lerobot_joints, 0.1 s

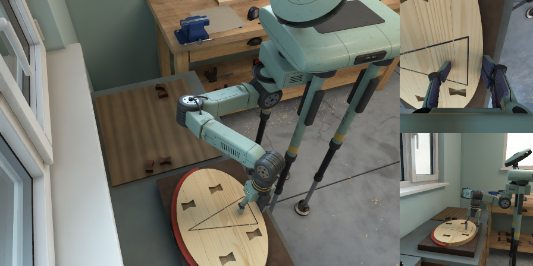R joints -9 100 -80 110 -82 99 -152, 443 413 72, 11 0 -99, -99 -4 -11, 66. Torso joints 562. Base. Camera 777 874 1097, -20 -62 -76, -96 29 1
{"j1.pos": -8.7, "j2.pos": 100.5, "j3.pos": -79.8, "j4.pos": 110.3, "j5.pos": -82.1, "j6.pos": 98.8, "j7.pos": -152.4, "grip.pos": 55, "t1.pos": 562.4, "forward.pos": 0.0, "left.pos": 0.0, "turn_left.pos": 0.0}

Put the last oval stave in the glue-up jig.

{"j1.pos": -8.6, "j2.pos": 100.8, "j3.pos": -79.1, "j4.pos": 110.2, "j5.pos": -81.6, "j6.pos": 99.1, "j7.pos": -151.9, "grip.pos": 53, "t1.pos": 562.4, "forward.pos": 0.0, "left.pos": 0.0, "turn_left.pos": 0.0}
